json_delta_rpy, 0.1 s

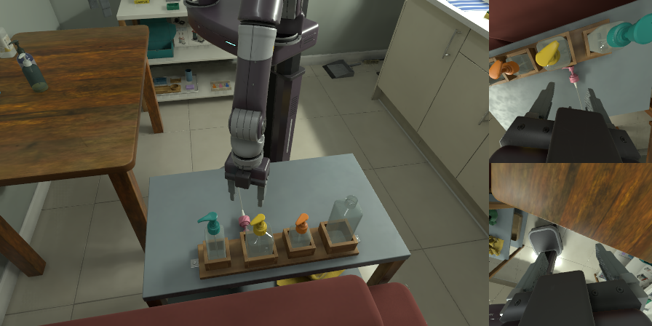R 345 -406 369, 0 0 -100, 0 -100 0, 94. L 429 443 167, 3 5 -100, 50 -86 -3, 60. Camera 765 790 789, -48 -51 -72, -73 68 0

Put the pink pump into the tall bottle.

{"left": {"position": {"x": -2.5, "y": -7.4, "z": -24.1}, "rotation": {"roll": 0.0, "pitch": -0.7, "yaw": 6.5}, "grip": 0.62}}
